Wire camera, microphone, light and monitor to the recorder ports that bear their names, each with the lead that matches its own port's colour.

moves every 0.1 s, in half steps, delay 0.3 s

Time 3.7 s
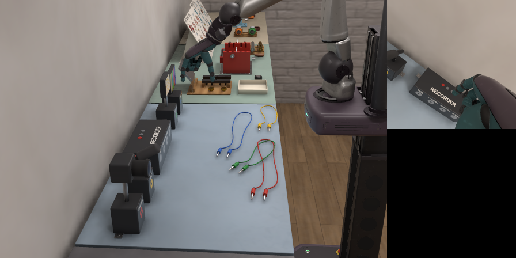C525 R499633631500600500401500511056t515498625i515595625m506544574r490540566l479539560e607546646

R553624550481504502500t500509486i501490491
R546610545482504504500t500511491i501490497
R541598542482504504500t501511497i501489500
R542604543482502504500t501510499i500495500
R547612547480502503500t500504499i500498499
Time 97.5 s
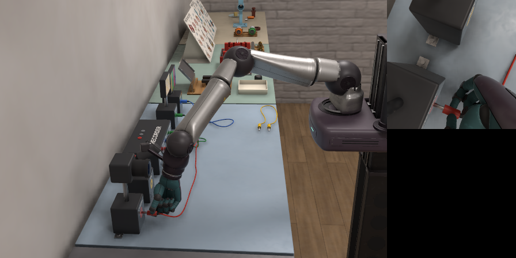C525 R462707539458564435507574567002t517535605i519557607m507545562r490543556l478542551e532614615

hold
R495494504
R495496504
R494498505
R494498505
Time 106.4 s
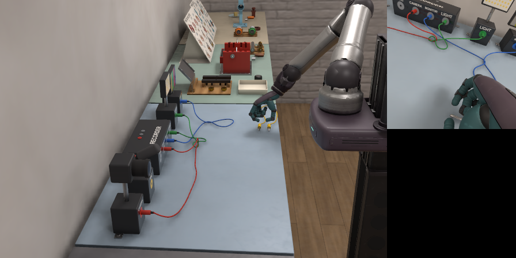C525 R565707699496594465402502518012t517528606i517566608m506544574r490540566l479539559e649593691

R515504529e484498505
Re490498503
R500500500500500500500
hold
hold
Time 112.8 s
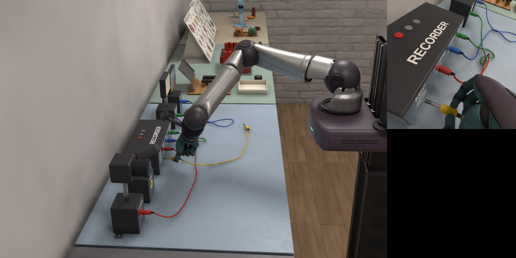C525 R477708623464592488510517598002t518534606i518557608m506546562r490543556l478542550e544624667

hold
R500498500
R494498499
R490498500
R487500500
R484498502
R482498504
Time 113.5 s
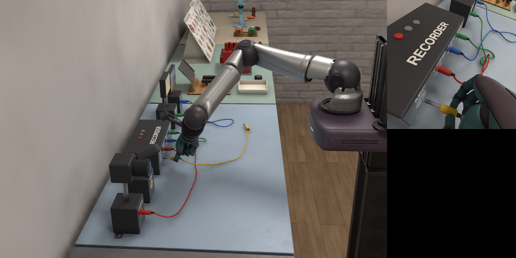C525 R477708624464592488510517598002t518534606i518557608m506546562r490543556l478542550e545623667

R481498505
R481498502
R481498502e495512494
Ri502492496l500499501
R491498502t501509496i502490495
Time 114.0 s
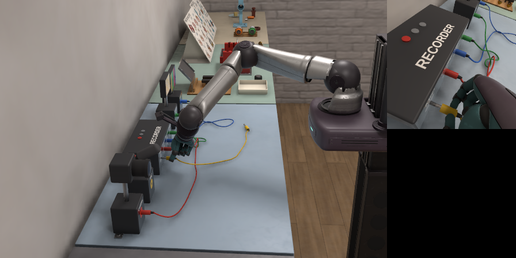C525 R473708624464593488511517598002t518534606i518557608m506546562r490543556l478542550e543624666

Rt501511494i502488493
Rt502513493i502487492
Rt502514492i503486491
Rt502511495i502488494
R500498500t501504498i500496498
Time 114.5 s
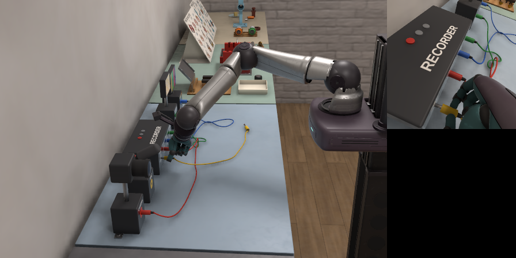C525 R471708624464592488511517598002t517535605i518557608m506546562r490543556l478541551e543625665

R503498500t500499500i500501500
R504498499t500497501i500502500
R507498499t500497500
R514498499
R523498497
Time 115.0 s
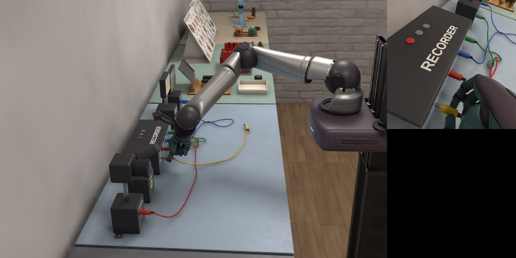C525 R471708624464592488511517598004t518534606i519559608m506546562r490543556l478541551e543625665

R525498496t500502500
R522498495
hold
Ri500502500m500499505r500500503l500500502
Rm500498507r500498506l500499503
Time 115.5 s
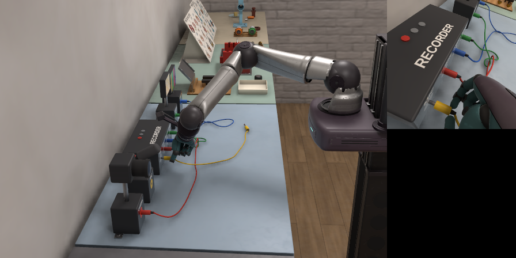C525 R474708623464592488510517598006t518532606i519560608m506546562r490543556l478541551e544625666

Rt500499500m500498507r500499504l501498506
Rm500499507r500498505l501499504
R503498500t500504501i500495500m500500506r500498505l501499505
hold
Rt500504500i500495500
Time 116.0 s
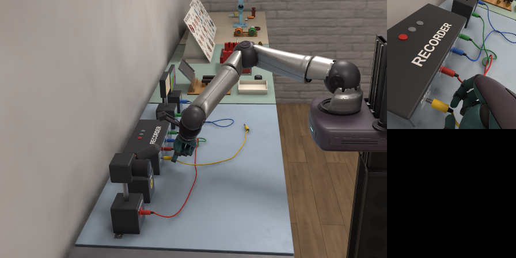C525 R475708623464592488511517598005t518533606i519561608m506543570r490542561l478540556e544624666

R501498502i500499500r500500501
R498500501
Rt500503499i500500499
R498500501
R498498501t500503500
R497498502t500503500
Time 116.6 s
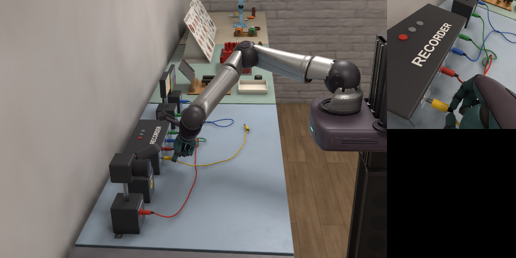C525 R475708623464592488511517598000t517536607i518558608m506543575r490540566l479539560e544624666

R494498502t501504500
R490498503
R484498502t501504500i500499500
R478498502t501503497i501496498m500500499
R473496504t503509494i502490495m500500497r500500498l500500498
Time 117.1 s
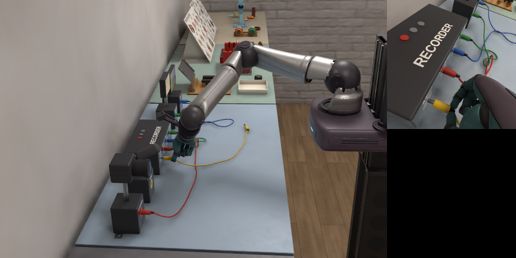C525 R474707623464592488511517598000t517538607i518559608m506543575r490540566l479539560e544624666

R468496505t504515490i503485491r500500497l501500497
R471496505t506516490i503484491m500500497r500500497
R477498503m500500497r500500497l501501497
Rm500500497r500500497
R486496501m500500497r500500497l500500498
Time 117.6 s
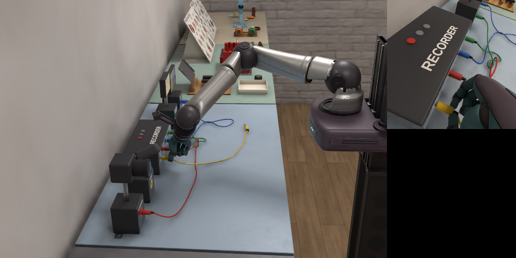C525 R470707624464593488511517598000t513538606i519558608m506544572r490540564l479539557e543625664

Rt507516491m500500497r500500497l500500498
hold
Rm500500497r500501498l500501498
R490496500i502485492
R504498499t507510494i502490494m500500501r500500501l501500500
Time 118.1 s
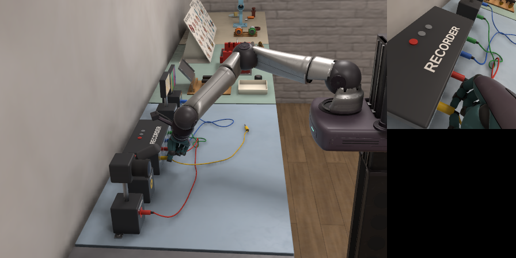C525 R469707624464593488511517598000t512538606i519558608m506544567r490540559l479540554e542625663

R519500498t506499499i500499498m500500506r500500504l501499504
R522498498t505491501i498506499m500501507l500499504
R520496499t504490501i498508500m500500506r500500506
R521486504t501490502i497507501m500500504l500500502
R529478510t500497500i499502501r500500502
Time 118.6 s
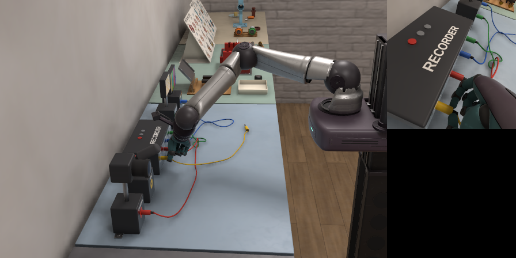C525 R470708624464592488511517598000t515537606i520559607m506544569r490540561l479540555e543625664

R551472531500504500500r500500501l500500502e531482542
R576470557502508499500i500499500l500500502e549476561
R596476582502522499500e560478572
R607484596504536499500
R611492601506552498500
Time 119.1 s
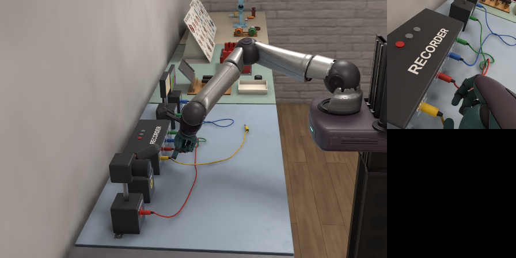C525 R477704627464592488512517598012t518528607i518566608m506544574r490540565l479539558e545622668

R611496601509562495500
R610496599508568494500
R607496599508570494500e549472533
R607496599508572494500e549470530
R605496600508572491500e547454521
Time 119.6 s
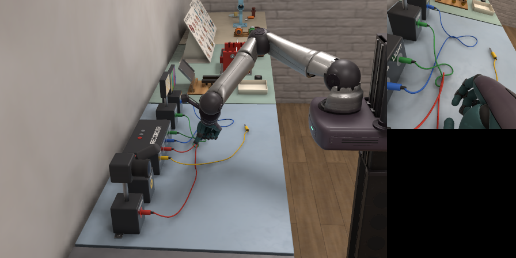C525 R500701648464593504543513589012t518528607i517566608m506544574r490540566l479540559e558617682

R605500600505572491500e553462525
R605506600505572491500
R607516602504568492500
R605526600504562492500
R602534596502550493500e572518540
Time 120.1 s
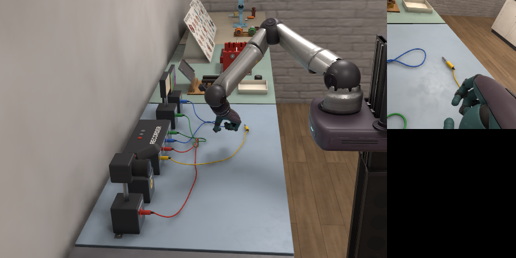C525 R524701671477594526583506555012t518528607i517566608m506544574r490540566l479540559e570610689

R590536584501534494500e571514535
R571530564500520497500e556512525
R546520542e538506516
R525510521
R511504507
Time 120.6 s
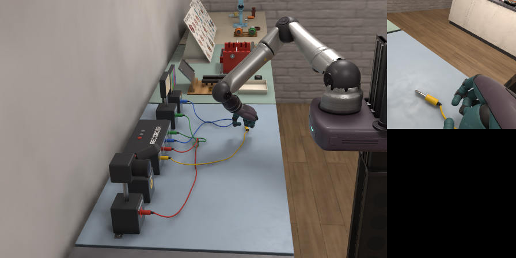C525 R546707693493594533598500519012t518528607i517566608m506544574r490540566l479540559e586610698

hold
hold
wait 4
R502498496
hold
hold
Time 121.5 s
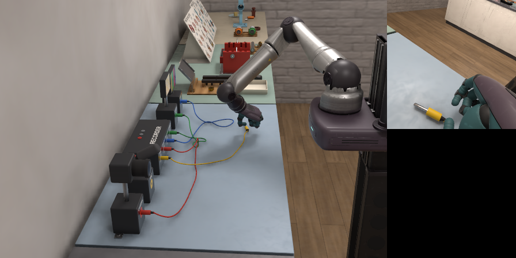C525 R550710697494594534599500517012t518528607i517566608m506544574r490540566l479540559e591611700

R502498499
hold
R501500502
R498506514500504500500
R494514525500508500500
R494530528500508500500
R496542524500506500500
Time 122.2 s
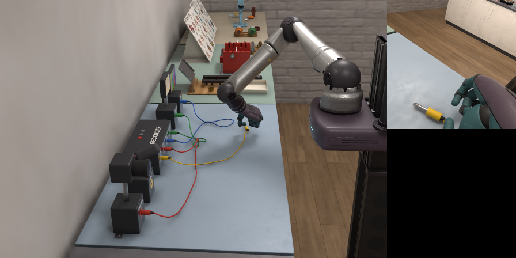C525 R550710697494594534599500517012t518528607i517566608m506544574r490540566l479540559e591611700

R498542514
R499534506
R501520502
hold
hold
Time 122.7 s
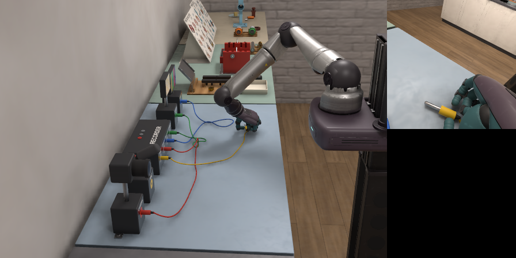C525 R549717702496594534599500512012t518528607i517566608m506544574r490540566l479540559e589616701

Rt500504500i501495500
R503502500
R501502502i501495500
R502502503t499503500i500495500
Ri500495500
R503500500i500498500
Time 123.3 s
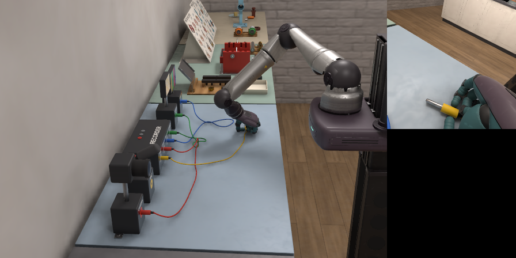C525 R549718702496594534599500512008t518531606i518562608m506544574r490540566l479540559e589617701

R502488499t501504498i501496497m500500499r500500499l500500499
R499472496t502510495i502490494m500500497r500500497l500500497
R492442481t502512493i503488492l501500497e503470495
R482422461500496500500t501507496i502493496m500500497r500500497e496458488
R461426429500490500500t501504498i499495498m500500497r500500497l501501498e472466481
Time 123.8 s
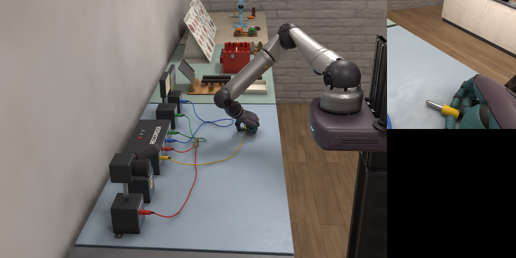C525 R548718703496594534599500512003t517533606i518558608m506544574r490540566l478540559e589617701

R443442400501484502500m500500497l500500498e445478472
R431464378499474506500t501505497i499493497m500500497r500500497l500500498e431490468
R429476372497466510500i500494496m500500497l500500498e427494463
R429484370494458515500t500504498i500495497m500500497r499501497l500501498e432498462
R431488371492454519500m500500497l500501498e437498463
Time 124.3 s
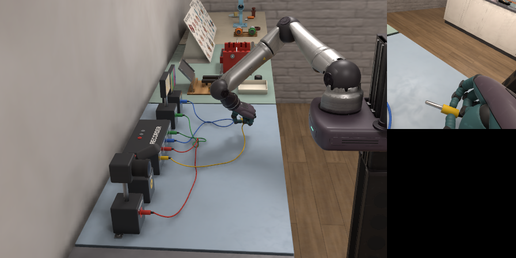C525 R542705692494594533599500517002t518534605i520558607m506544569r491540561l479540555e585610698

R429492372489450522500m500500497e444498465
R430494374487448523500m500501498r500501499l500501499e446504464
R430498374485448522500e450506466
R430498374482448522500e451510465
R429500375479448522500t500505497i501494497r500501499l500500499e455512466
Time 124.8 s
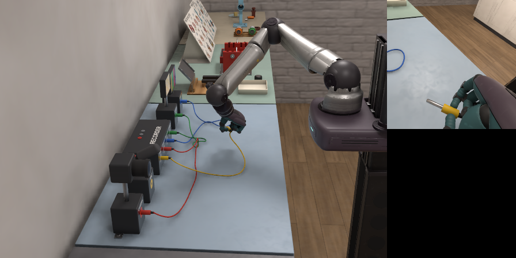C525 R526701664474593525588512546002t518534606i518558607m506544564r490541557l478541552e570610690

R429500375478448520500t501506496i502492496e458518470
R430500377477448519500t501508495i502491495r500502499e461522470
R430500377477448516500t501510494i502489494e461526470
R429500375476448514500t501511494i502488493e461528467
R427498376474448513500t501512493i502487492e464534470
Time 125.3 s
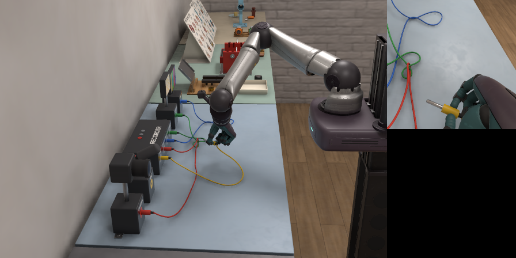C525 R509701635455589498560532573002t518534605i519558607m506545563r490542556l478542551e559612682

R427500376475452510500
R427498376476458509500t501515492i502484492
R426502375479466506500t502515492
R426506378485476504500e446542428
R431516397490484503500e448540421
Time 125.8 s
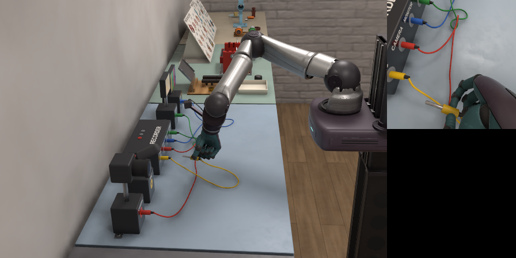C525 R493701606454581464526551582001t518535605i521557607m506545563r490543556l478542551e551618674

R438526422e458540431
R452530456e472528448
R471528482e484526470
R486520498e494518489
Rt503512494i502488494m500500499e499510498
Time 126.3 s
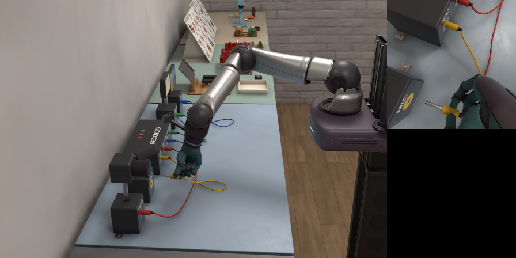C525 R477703581460575447509560579001t517535606i519557608m506545563r490543556l478542551e540626659

Rt502507496i501493496
Rt502507497
hold
hold
hold
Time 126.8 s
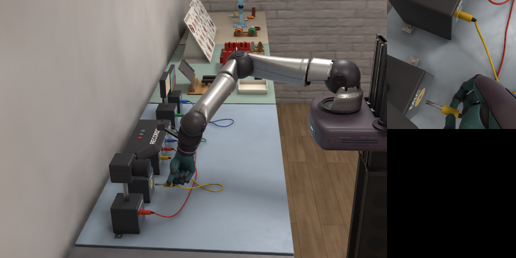C525 R473708578460575447509561579002t518534606i518557608m506545562r490543556l478542551e538630655

R502496503
hold
hold
R502498503
hold
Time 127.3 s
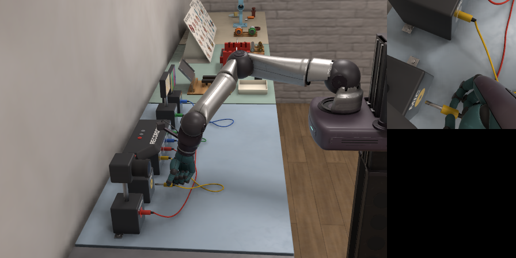C525 R473707578460575447509561579002t518534606i519557608m506545562r490543556l478542551e538630655

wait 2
R497500502
R494502505
R491502505
R488500504
R487498503
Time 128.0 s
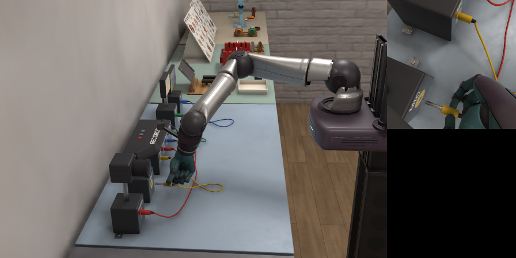C525 R472707579459575447509561579002t518534606i519557608m506545562r490543556l478542551e538630656

R484496502
R483496501
R481494502
R480496503
R481496505
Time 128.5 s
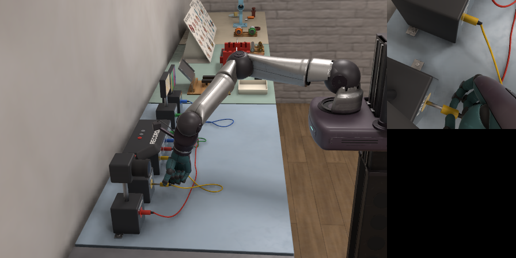C525 R469708579460575447509561579002t518534606i519557608m506545562r490543556l478542551e537630655

R485498504t502508496i501492496
R490498503t502510495i501490495m500500501
Rt502511494i501489494
Rt502513493i502488493
Rt503514492i503486492
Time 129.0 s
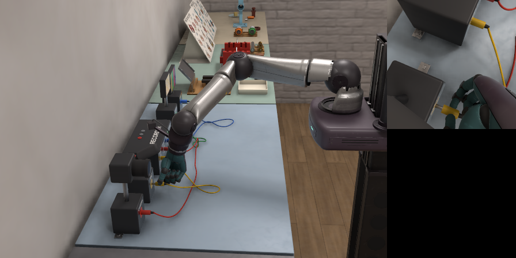C525 R466707580460575447509561579002t518534606i519557608m506545562r490543556l478542551e537630653

Rt502512494i502489494
R501498502t501504498i500496498
R503498500t500499500i500501500
R506498501t500497501i500502500
R507498499t500497500
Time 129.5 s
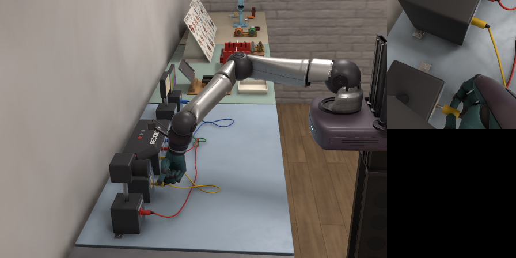C525 R465707580460575447509561579002t517535606i518557608m506545563r490543556l478542551e536630653

R517498499
R524498499
R529496498t500502500
R524496499t500502500
R516496498
R508498501i499502500m500499504r500498504l500499503
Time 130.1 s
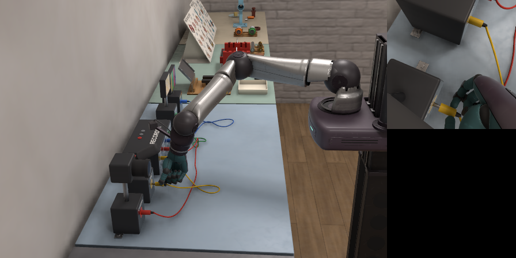C525 R467707579459575447509561579006t517531606i518560608m506545563r490543556l478542551e537630654

Rm500498507
Ri500501500m500499507r500498507l501498506
Rm500500506r500500504l501499504
Rt500504500i501495500m500501505r500499506l501499505
hold
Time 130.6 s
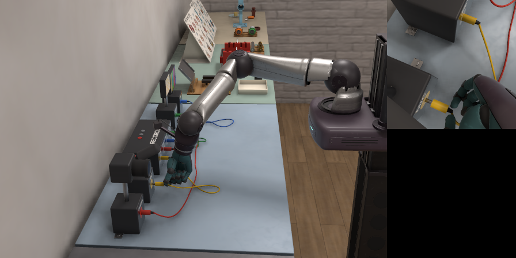C525 R471707579459575447509561579004t517533606i518561608m506543567r490542559l478541553e537629654

Ri500495500
R501498502t500503500
R498498501i500500499
Ri500501500
R498500501t501503500
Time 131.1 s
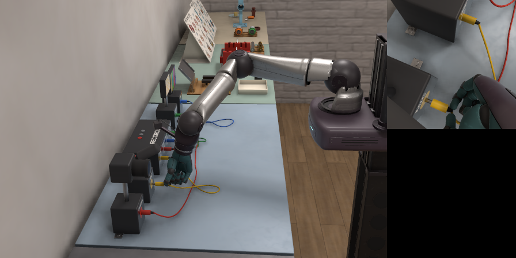C525 R471707579460575447509561579000t517536606i518557608m507544574r490540566l479539559e537629654

R497500502t501503500
R497500502t501504500
R494498502t500504499
R490498503t500500499i500499499
R482498504t501505496i501493496m500500499r500500499l500500499
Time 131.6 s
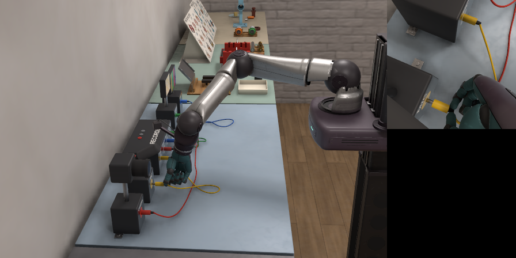C525 R470707579460575447509561579000t517538607i518558608m507544574r490540566l479539559e537629654

R477498503t503511493i503488493m500500497r500500497l500500497
R471494505t503516491i503484491
R467494506m500500497r500500497l501501497
R468494505m500500497r500500497
R471494505t507515491m500500497r500500497l501501498
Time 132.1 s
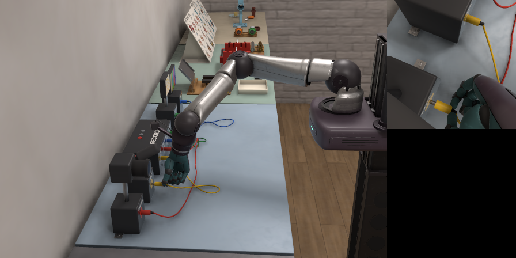C525 R468707579460575447509561579000t515538606i521558608m507544572r490540564l479539557e537630653

Rm500500497r500500497l500500498
hold
Rm500500497r500501497l500500498
hold
R487494503m500500497l500501498
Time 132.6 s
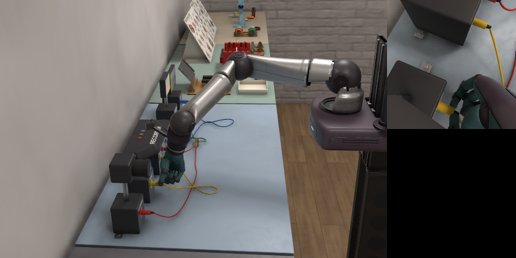C525 R465707579460575447509561579000t512538606i519558608m507544568r491540560l479540554e536630652

R490494503i502485491r499501499
R504496502t507507495i501492494m500500501r499500501l500500501
R518498501t505493500i499505499m500500506r500499504l501499505
R521498501t504485500i498515500m500498508r500499508l500499504
R520494502t502484500i497517501m500499507
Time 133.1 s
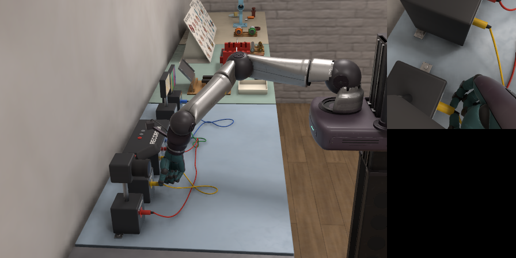C525 R465707579460575447509561579000t512538606i519558608m507544564r490541557l479541551e536630652

R519488505t501486502m500500505l500500502
R526478507t500494501i499504500r500500502
R547460511t500498500l500500502e515480529
R572444510i500499500l500500502e524468543
R595428504
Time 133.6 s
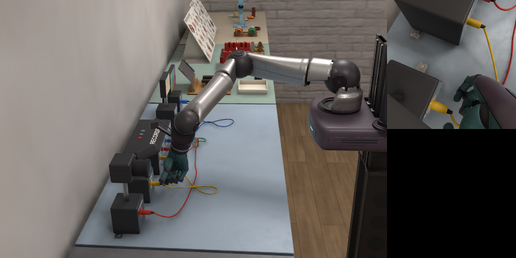C525 R468706580459575447509561579024t517520607i516575608m507543574r490540565l479540557e537629654

R607420497
R608422491
R598430491l501499501
R576448493e518468516
R550466496
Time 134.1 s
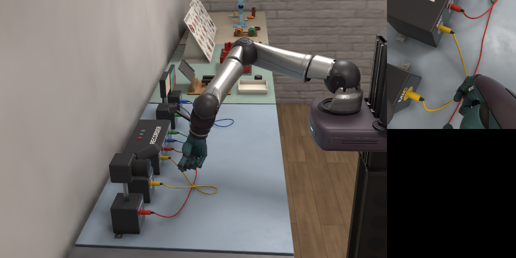C525 R485693581459575447509561579025t516519606i516574608m507543575r490540566l478540559e542620662

R527482496
hold
hold
hold
hold
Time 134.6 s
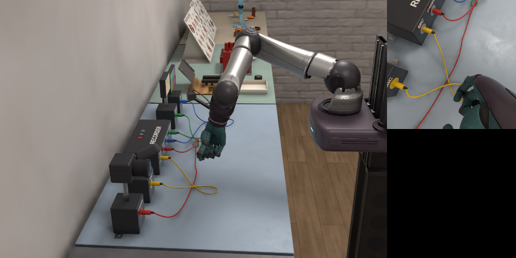C525 R498684579459575447509561579025t516519606i516574608m507543575r490540566l479539560e546613665

hold
hold
hold
hold
hold
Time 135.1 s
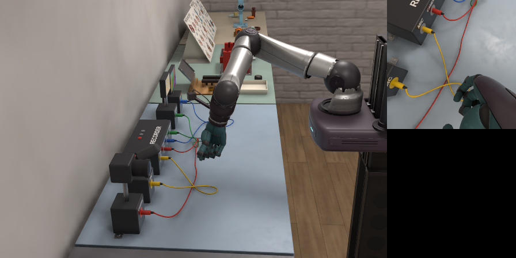C525 R498684579460575447509561579025t516519606i516574608m507543575r490540566l479539560e546613665

hold
hold
hold
hold
hold
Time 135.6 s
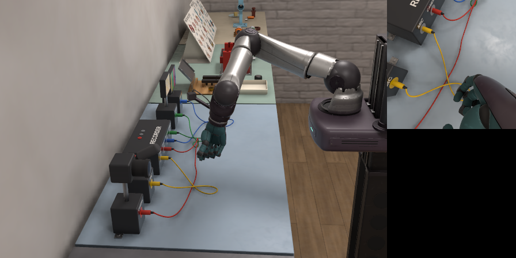C525 R498684579460575447509561579025t516519606i516574608m507543575r490540566l479539560e546613665

done
